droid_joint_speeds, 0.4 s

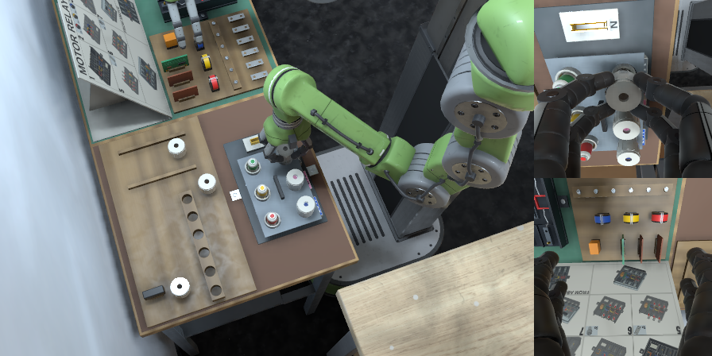R joints 22 -33 88 61 113 156 2, 415 -330 208, 0 0 -100, 0 100 0, 126, tips 18 -74 147, 18 74 147, -18 74 147, -18 -74 147. L joints -45 -15 17 113 115 154 155, 288 -8 81, 0 0 -100, -100 9 0, 18, tips 19 17 146, 18 -17 145, -18 -15 146, -18 16 146. Torso joints 780. Base. Camera 513 488 1261, -13 -35 -93, -94 33 1

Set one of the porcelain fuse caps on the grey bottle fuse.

[0.00, 0.00, 0.00, 0.00, 0.00, 0.00, 0.00, 0.00, 0.000, 0.000, 0.000, 0.000, 0.000, 0.000, 0.000, 0.000, 0.000, 0.000, 0.000, 0.000, 0.01, 0.02, -0.08, 0.01, 0.10, -0.11, 0.09, 0.98, 0.001, -0.009, -0.003, 0.000, 0.010, -0.005, 0.000, 0.011, -0.003, 0.000, -0.011, -0.004, 0.000, 0.000, 0.000, 0.000]
